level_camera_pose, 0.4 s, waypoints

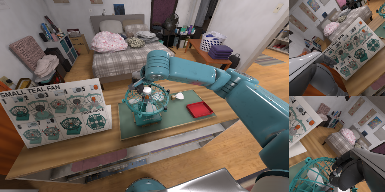R -29 325 358, -4 100 8, -44 -9 89, 17, tips 15 33 123, 24 65 126, 7 65 125. L -467 232 25, 0 100 0, 25 0 -97, 96, tips 15 12 123, 21 -106 124, 4 -106 125. Base. Head -14 46. Camera 549, 0 72 70, 100 0 0
R493581339496600508456491589017t500500500i500500500m500500500 L383558256500600500525500403096t500500500i500500500m500500500 B500500500 E500500

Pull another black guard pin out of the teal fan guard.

R495574339496600508458492590023t500495501i500500499
